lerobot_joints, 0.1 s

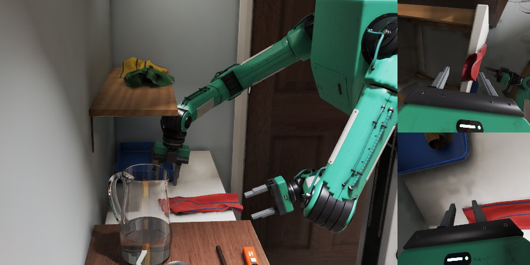R joints 52 29 -75 89 50 -80 -31, 597 -125 52, 14 0 -99, -99 0 -14, 40. L joints 25 9 -110 94 -46 -101 17, 331 -51 -7, 94 0 -34, 34 0 94, 70. Torso joints 727. Base. Camera 639 1175 618, -10 -95 -30, -99 10 2
{"right_j1.pos": 51.6, "right_j2.pos": 28.9, "right_j3.pos": -75.4, "right_j4.pos": 89.4, "right_j5.pos": 49.7, "right_j6.pos": -80.2, "right_j7.pos": -31.1, "right_grip.pos": 37, "left_j1.pos": 24.8, "left_j2.pos": 9.0, "left_j3.pos": -110.5, "left_j4.pos": 94.2, "left_j5.pos": -46.0, "left_j6.pos": -101.2, "left_j7.pos": 17.4, "left_grip.pos": 64, "t1.pos": 726.5, "forward.pos": 0.0, "left.pos": 0.0, "turn_left.pos": 0.0}

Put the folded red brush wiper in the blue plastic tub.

{"right_j1.pos": 51.6, "right_j2.pos": 28.9, "right_j3.pos": -75.4, "right_j4.pos": 89.4, "right_j5.pos": 49.7, "right_j6.pos": -80.2, "right_j7.pos": -31.1, "right_grip.pos": 37, "left_j1.pos": 25.1, "left_j2.pos": 9.2, "left_j3.pos": -110.1, "left_j4.pos": 94.2, "left_j5.pos": -45.7, "left_j6.pos": -100.8, "left_j7.pos": 17.5, "left_grip.pos": 64, "t1.pos": 726.5, "forward.pos": 0.0, "left.pos": -0.1, "turn_left.pos": 0.0}
